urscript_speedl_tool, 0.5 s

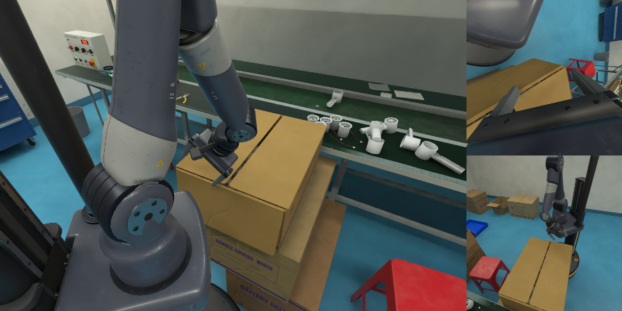R -100 451 529, -50 82 28, -71 -58 40, 110. Camera 1381, -1 61 79, 100 1 0

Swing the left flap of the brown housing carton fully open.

speedl(in_tool([-0.012, -0.015, 0.018, 0.00, 0.00, 0.00]), a=5)
rq_move(0)
